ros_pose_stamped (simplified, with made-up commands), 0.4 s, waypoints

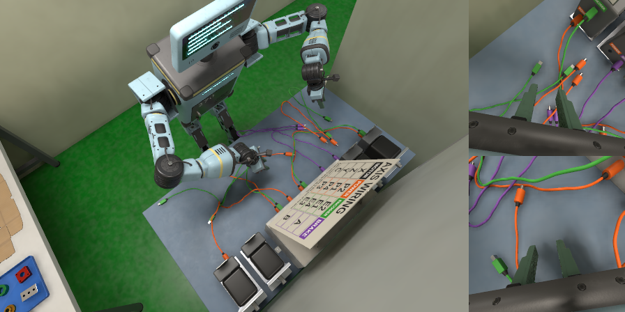R 474 -14 77, 22 45 -86, 91 -42 1, 31. L 448 378 172, 34 24 -91, 58 -82 0, 31. Base. Camera 803 -385 1198, -37 23 -90, 64 76 -7
right_pose: {position: {x: 0.4744, y: -0.0137, z: 0.0774}, orientation: {x: -0.814, y: -0.520, z: -0.221, w: 0.137}}
right_gripper: {position: 0.0314}
left_pose: {position: {x: 0.4483, y: 0.3784, z: 0.1719}, orientation: {x: -0.931, y: -0.295, z: -0.206, w: 0.066}}
left_gripper: {position: 0.0311}
base: {forward: 0.0000, left: 0.0000, turn_left: 0.000}

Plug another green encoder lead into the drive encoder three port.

right_pose: {position: {x: 0.3943, y: -0.0048, z: 0.0679}, orientation: {x: -0.672, y: -0.694, z: -0.178, w: 0.186}}
left_pose: {position: {x: 0.4483, y: 0.3785, z: 0.1717}, orientation: {x: -0.931, y: -0.295, z: -0.206, w: 0.066}}
